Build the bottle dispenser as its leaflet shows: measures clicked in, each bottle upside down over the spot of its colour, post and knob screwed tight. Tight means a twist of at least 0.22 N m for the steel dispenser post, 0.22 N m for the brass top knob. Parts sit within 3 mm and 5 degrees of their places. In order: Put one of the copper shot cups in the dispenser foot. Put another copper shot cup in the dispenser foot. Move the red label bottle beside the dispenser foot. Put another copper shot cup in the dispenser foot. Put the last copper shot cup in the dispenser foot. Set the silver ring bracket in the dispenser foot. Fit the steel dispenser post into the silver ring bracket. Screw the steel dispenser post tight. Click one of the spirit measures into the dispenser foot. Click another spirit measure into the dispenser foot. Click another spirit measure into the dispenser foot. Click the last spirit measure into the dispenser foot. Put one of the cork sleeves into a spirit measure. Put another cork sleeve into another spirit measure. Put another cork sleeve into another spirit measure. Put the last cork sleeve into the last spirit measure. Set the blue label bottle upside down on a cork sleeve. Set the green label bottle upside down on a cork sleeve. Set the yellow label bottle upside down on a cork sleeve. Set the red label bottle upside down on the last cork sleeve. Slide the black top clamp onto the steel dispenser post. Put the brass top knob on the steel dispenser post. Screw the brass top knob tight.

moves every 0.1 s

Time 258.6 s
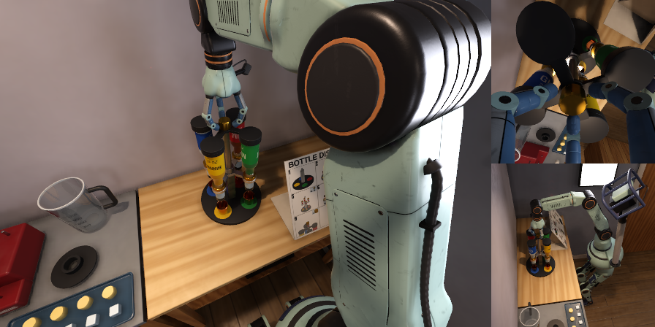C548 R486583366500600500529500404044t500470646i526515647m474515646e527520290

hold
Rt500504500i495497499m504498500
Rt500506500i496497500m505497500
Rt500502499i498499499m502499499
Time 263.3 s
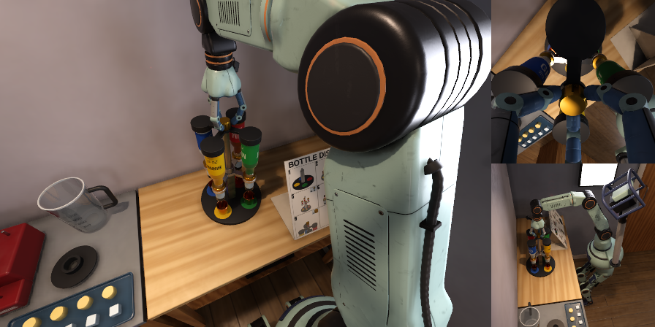C548 R486583366500600500565500424033t500475646i521512646m479513646e527520290

R500500500500481500500i505503500m496502500
R500500500500468500500
R500500500500456500500t500498500
R500501500500448500500
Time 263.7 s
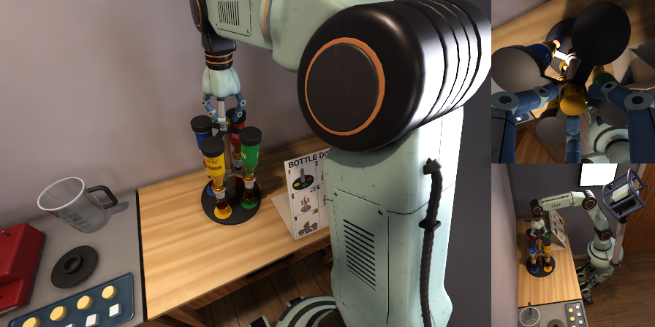C548 R486583366500600500592500460043t500471646i526515646m475515646e527520290

R500501500500445501500t500499501
R500500500500445501500
R500499500500446500500
R500500500500446500500
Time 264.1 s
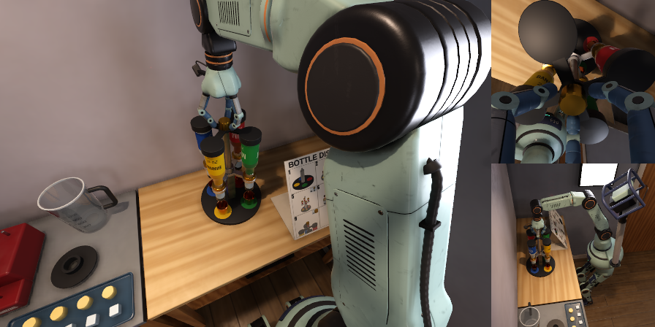C548 R486583366500600500592500540044t500470647i526515646m475515646e527520290

R500500500500446501500
R500500500500446501500
R500500500501446500500
R500500500501445500500
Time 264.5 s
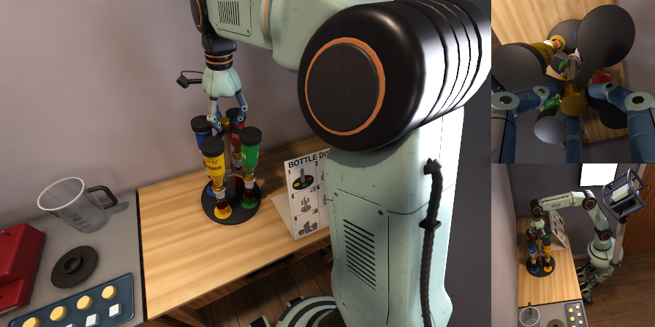C548 R486583366500600500534500594044t500470647i526515646m475515646e527520290

R500500500500445500500
R500500500500445500500
R500500500500445500500
R500500500500446500500
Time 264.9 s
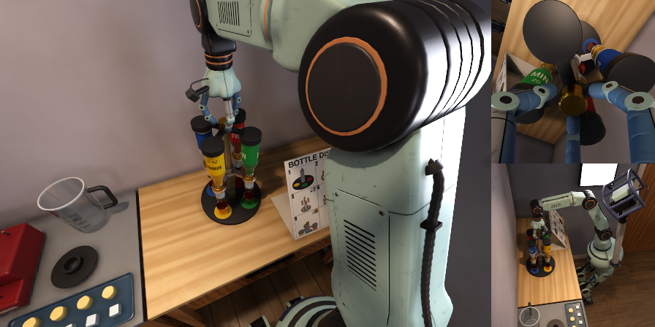C548 R486583366500600500454500589044t500470647i526515646m475515646e527519290

R500500500500446500500
R500500500500458500500
R500500500500479500500
hold
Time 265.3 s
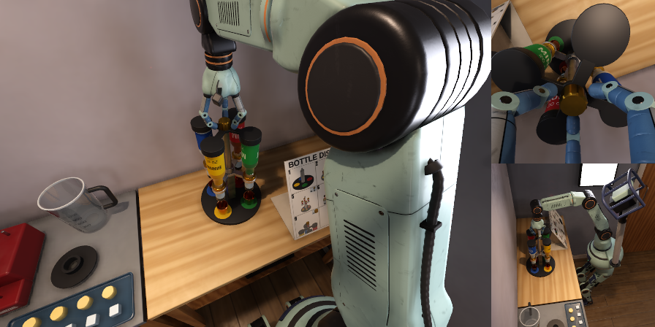C548 R486583366500600500412500548044t500470647i526515646m475515646e527520290

hold
Rt500505500i496498500m503498500
hold
Rt500505500m503498501
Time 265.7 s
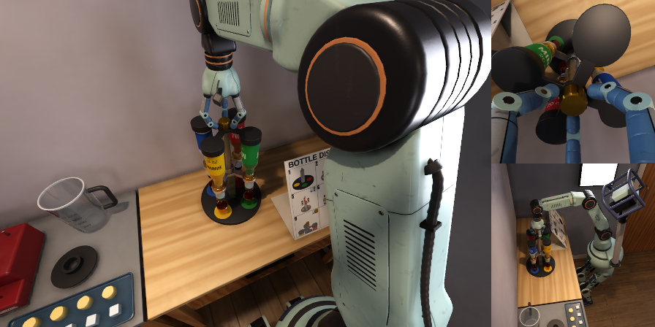C548 R486583366500600500412500548038t500474647i524514646m477514646e527520290

Rt500505500i496498500m503498500
Rt500504500i496498500m504498500
Ri496498500m504498500
Rt500505498i495497498m506496498
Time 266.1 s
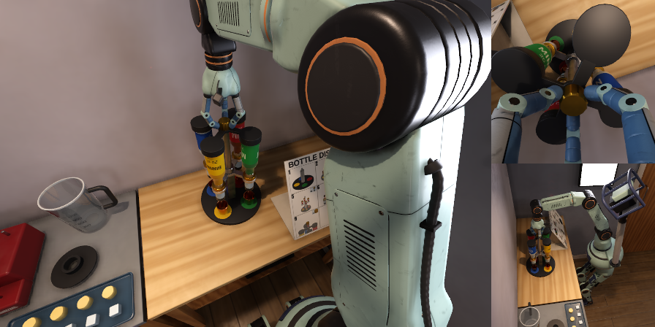C548 R486583366500600500412500548031t500477647i520512647m479512647e527520290

Rt500512495i487492494m514492493
R500500500500503500500t500515493i483490491m518490490
R500500500500520500500t500513494i485491492m516491492
R500499500500538500500i486492493m514491493
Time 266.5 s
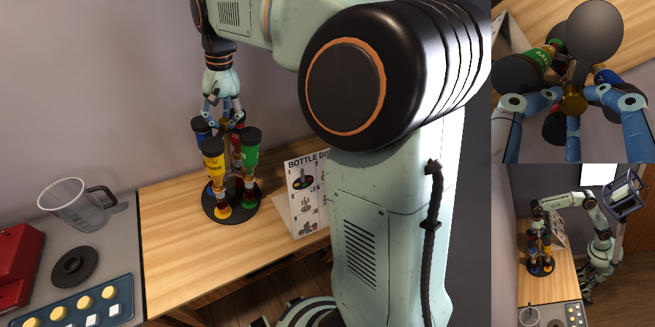C548 R486583366500600500424500565028t500479646i520511646m481512646e527520290

R500499500500546500500t500512495
R500499500500547500500i485493492m514491492
R500499500500547500500
R500499500500547500500
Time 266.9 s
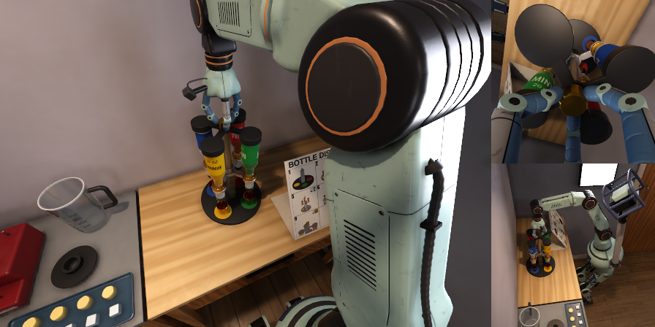C548 R486583366500600500484500599028t500479646i520511646m481511646e527519290

R500499500500547500500
R500499500500546500500t500513494i484492492m515490492
R500499500500535500500
R500499500500524500500i483492491m516489491
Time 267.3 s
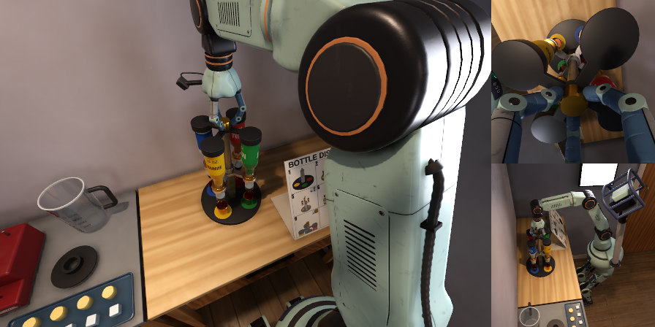C548 R486583366500600500542500591028t500479646i520511646m481511646e527519290

R500499500500520500500
R500499500500518500500
R500499500500518500500
R501499500500518500500
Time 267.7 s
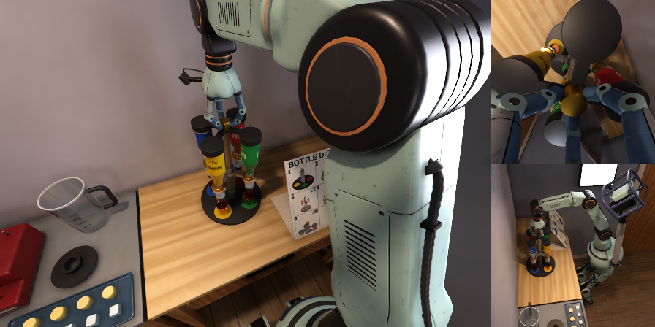C548 R486583366500600500565500576028t500479646i520511646m481511646e527519290

R501499500500518500500t500514493
R500499500500518500500
R500499500500518500500i482492491
R501499500500519500500t500515493i481491490m517488490
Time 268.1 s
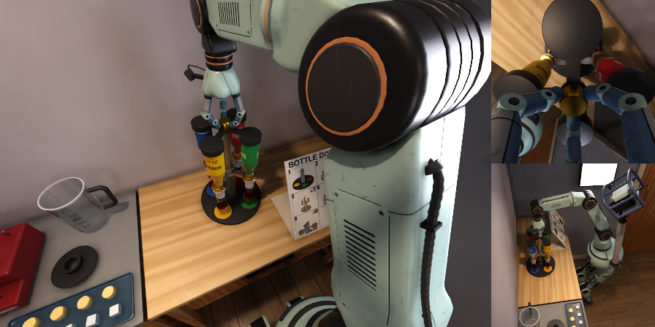C548 R486583366500600500583500556028t500479646i520510646m481512646e527519290

R501499500500519500500t500516493i480491490m518487490
R500499500500518500500
R500499500500518500500i479493489
R500499500500519500500m516486490
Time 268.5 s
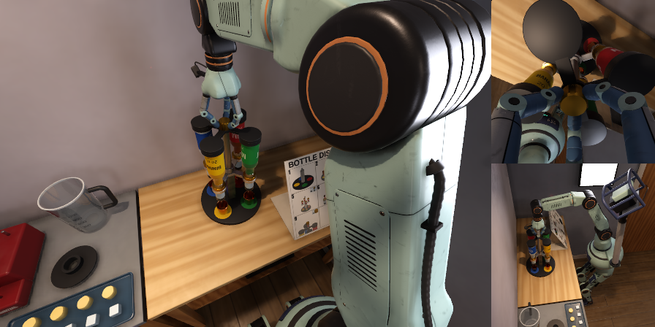C548 R486583366500600500595500531028t500479646i521509646m483513646e527519290

R500499501500519500500
R500499501500518500500t500515493i478495490m514485491
R501499501500518500500
R501499501499518500500m513483491
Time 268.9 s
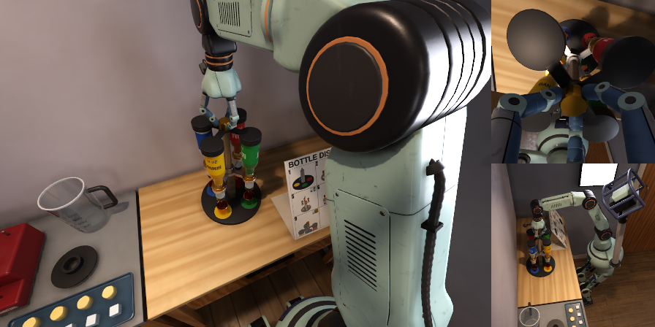C548 R486583366499600500600500505028t500479646i521508645m483514646e528519290

R501499500499512499500
Ri478499490m512480490
hold
Ri478501491m510479490
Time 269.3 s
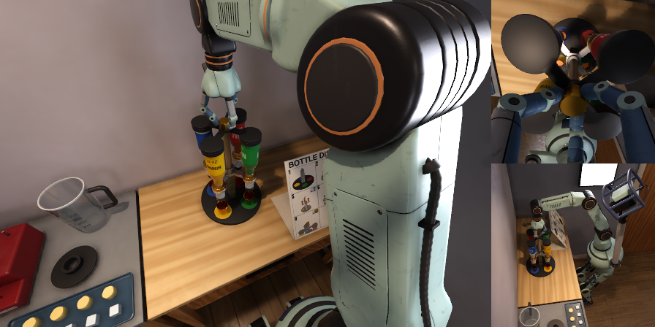C548 R486583366500600500600500499028t500479646i521507645m484515646e527520290

R501499500500502500500
R501499500500509500500t501514493i477502491m509478490
R500499499500515500500
R500499499500511500500t501515493i477502491m509477490
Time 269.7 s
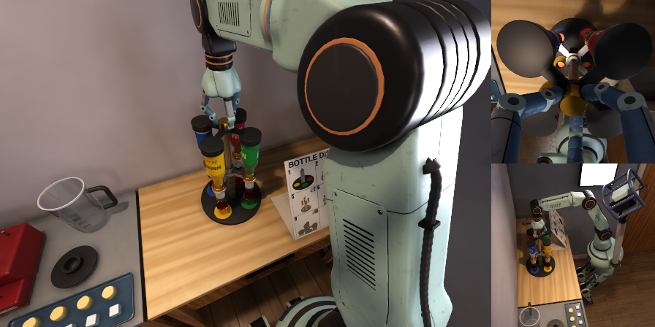C548 R486583366500600500599500486028t500478646i520508645m483514646e527520290

R500499499500505500500t501516493i476501490m510476489
Rt501517492i475501489m511475488
hold
R500499500500503500500
R500499500500509500500
